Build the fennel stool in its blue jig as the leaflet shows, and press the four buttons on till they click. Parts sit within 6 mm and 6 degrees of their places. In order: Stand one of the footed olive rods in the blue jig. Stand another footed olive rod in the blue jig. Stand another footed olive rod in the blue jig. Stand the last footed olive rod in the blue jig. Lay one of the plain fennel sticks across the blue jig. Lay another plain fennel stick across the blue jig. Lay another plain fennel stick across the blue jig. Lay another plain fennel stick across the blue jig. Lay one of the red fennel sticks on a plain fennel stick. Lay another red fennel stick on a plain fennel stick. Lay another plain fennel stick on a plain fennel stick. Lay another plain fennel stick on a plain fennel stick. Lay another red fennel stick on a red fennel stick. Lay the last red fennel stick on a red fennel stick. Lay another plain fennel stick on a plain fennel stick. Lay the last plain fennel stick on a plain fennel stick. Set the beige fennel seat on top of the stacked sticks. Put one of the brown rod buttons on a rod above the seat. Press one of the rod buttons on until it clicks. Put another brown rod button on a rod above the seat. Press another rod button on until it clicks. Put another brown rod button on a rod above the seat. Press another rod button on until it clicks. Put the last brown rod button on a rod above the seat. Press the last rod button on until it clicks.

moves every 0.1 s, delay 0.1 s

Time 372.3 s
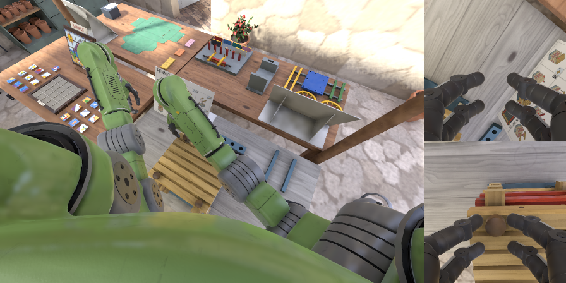C564 R471644331500600500586500448025t518479647i518521647m482522648r482479646e519602274 L407643367500600500498500600024t519520647i518480647m482480646r482521647e437598298

R501500498t500503500i500496500m500495499r500502500
R501506497t500505500i500494500m500494500r500505500
R501513497t500505500i500494500m500495500
R501513498t500505500i500494500m500495500r500505500
R501509500t500505500i500494500m500494500r500505500
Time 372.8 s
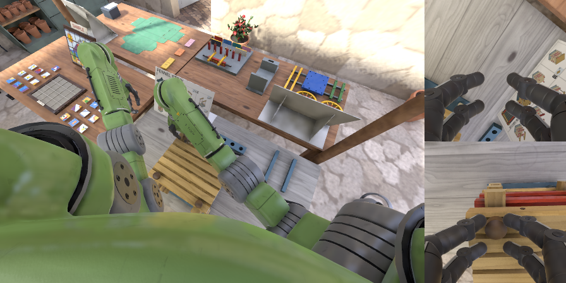C564 R470647330500600500586500448016t518484647i518516647m482516647r482483646e519604274 L407643367500600500498500600024t519520647i518480647m482480646r482521647e437598297

Rt500505500i500494500r500505500
R501501499t500505500i500494500m500494500r500505500
Rt500505500i500494499m500494500r500505500
Rt500505500i500494499m500494500r500505500
Rt500505500r500505500
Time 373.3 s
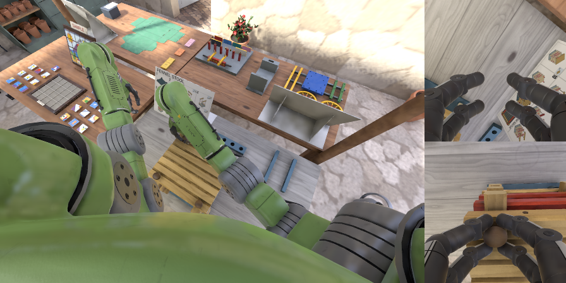C564 R471650331500600500586500448001t518491647i518508647m482509647r482490647e520606273 L407643367500600500498500600024t519520647i518480647m482480646r482521647e437598297

Rt500502499i500498499m500498499
Rt500506497i500492496m500492496r500507497
Rt500508496i500488495m500488495r500510495
hold
hold
